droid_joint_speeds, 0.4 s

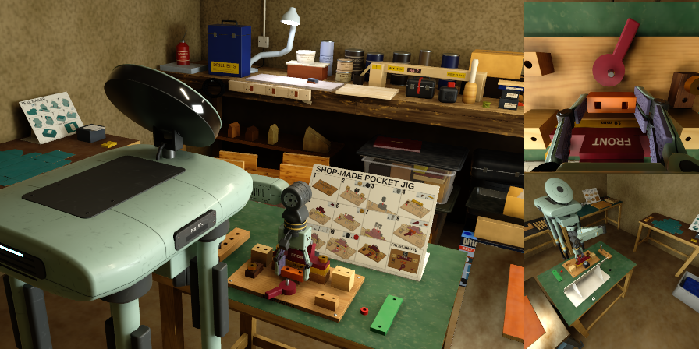R joints -44 100 75 135 73 93 87, 524 -139 894, 1 0 -100, -2 100 0, 71. Torso joints 618. Base. Camera -629 -658 1691, 82 45 -36, 49 -87 2

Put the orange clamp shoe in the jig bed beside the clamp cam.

[0.01, 0.00, 0.01, 0.01, 0.01, -0.01, -0.01, 0.49, 0.000, 0.000, 0.000, 0.000]
